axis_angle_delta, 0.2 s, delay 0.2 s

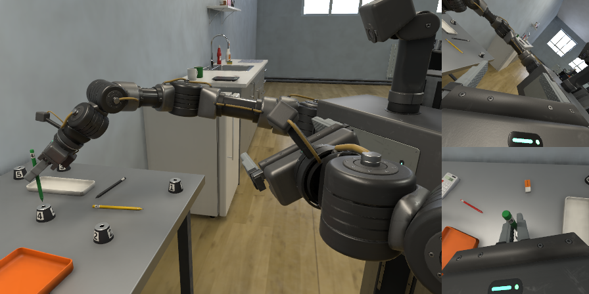R 813 -449 131, 74 -19 -65, -24 -97 1, 8. L 420 78 324, -28 -96 -7, -88 23 41, 110. Base. Camera 702 449 486, -41 -85 -35, -90 43 0

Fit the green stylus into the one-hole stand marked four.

right position: 0.0 0.0 -0.9; gripper: 0.0
left position: 0.0 0.0 0.0
base: 0.0 0.0 0.0
